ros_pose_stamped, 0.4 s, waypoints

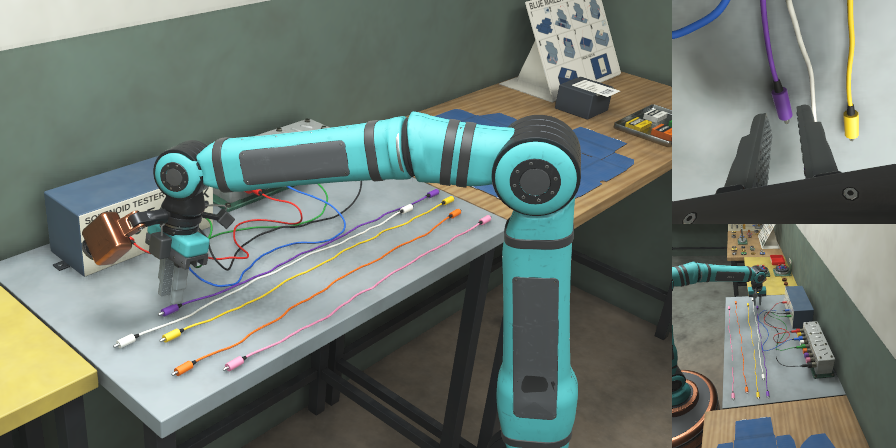R 671 207 43, 4 17 -98, -97 25 0, 23. Camera -126 1131 865, 41 -77 -49, -86 -50 6
pose: {position: {x: 0.6709, y: 0.2065, z: 0.0429}, orientation: {x: -0.612, y: 0.786, z: 0.054, w: 0.070}}
gripper: {position: 0.0225}

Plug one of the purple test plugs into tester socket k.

pose: {position: {x: 0.6719, y: 0.2058, z: 0.0139}, orientation: {x: -0.604, y: 0.792, z: 0.053, w: 0.069}}
